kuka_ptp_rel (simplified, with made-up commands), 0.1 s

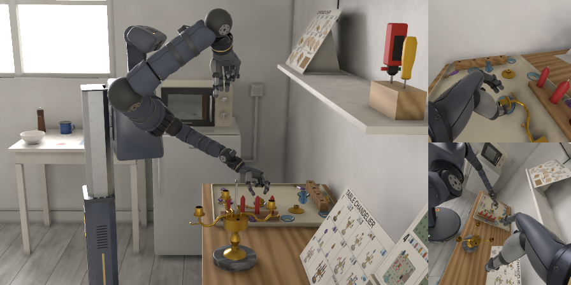R joints 51 124 -17 92 154 -107 -53, 220 -460 607, 0 0 -100, 50 87 0, 96, tips 15 -12 123, 24 106 124, 6 107 125, -10 40 66, -21 39 60. L joints 46 37 -78 85 46 -15 56, 574 46 67, 0 -61 -79, -97 20 -16, 36, tips 15 -21 124, 24 -72 125, 6 -72 125, -10 -41 66, -22 -39 60. Torso joints 744. Base. Camera -219 -1787 829, 29 92 -26, 95 -30 1

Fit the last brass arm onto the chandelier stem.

L: PTP_REL {A1 0.25, A2 -0.51, A3 -1.33, A4 -1.62, A5 1.34, A6 1.64, A7 -0.61}
